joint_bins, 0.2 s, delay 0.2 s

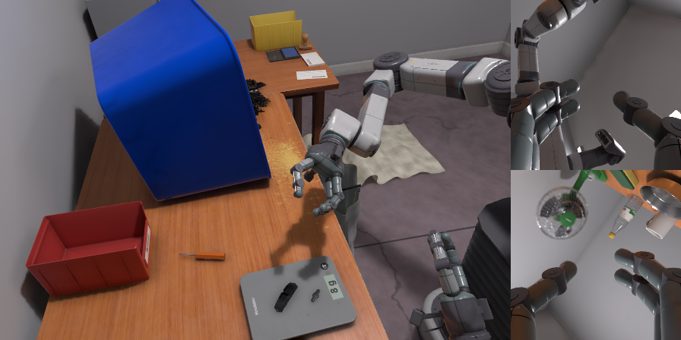R joints 81 65 -72 129 50 -6 -102, 658 -74 967, 52 85 -8, -70 37 -61, 38, tips 0 -28 146, 12 27 147, -12 27 147. L joints 17 15 -10 116 -51 69 -48, 470 73 964, -2 -88 47, 53 39 75, 34, tips 0 26 146, 12 -24 147, -12 -24 147. Torso joints 98. Camera 806 457 1512, -6 -76 -64, -99 15 -8

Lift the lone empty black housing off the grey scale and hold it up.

171 124 81 125 130 138 105 78 128 128 128 128 128 128 128 128 128 125 127 123 127 133 126 139 69 128 128 128 128 128 128 128 128 128 128
